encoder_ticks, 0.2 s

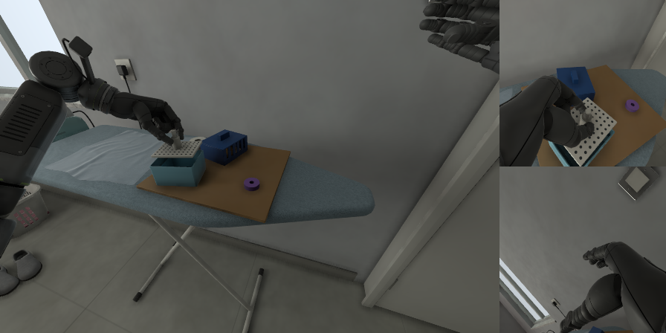R joints 79 43 -4 113 -111 51 -94, 555 -213 1202, 31 94 11, 88 -33 35, 96, tips 15 -12 123, 21 106 124, 4 106 125, -13 107 122, -28 104 102. L joints 106 40 -44 61 106 -91 13, 636 222 1000, -30 -60 -74, -89 45 -1, 6, tips 16 -32 124, 16 -62 125, 7 -45 62, -10 -43 56, -22 -42 51. Torso joints 99. Camera 251 7 1178, 83 8 -55, 8 -100 -2
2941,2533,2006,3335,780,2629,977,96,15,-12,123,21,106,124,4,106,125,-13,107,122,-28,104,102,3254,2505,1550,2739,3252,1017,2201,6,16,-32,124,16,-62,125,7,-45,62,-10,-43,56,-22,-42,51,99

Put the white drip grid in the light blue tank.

2941,2533,2007,3336,781,2629,977,96,15,-12,123,21,106,124,4,106,125,-13,107,122,-28,104,102,3245,2503,1552,2723,3259,998,2167,0,16,-43,121,18,-51,122,7,-45,62,-10,-43,55,-22,-42,51,99
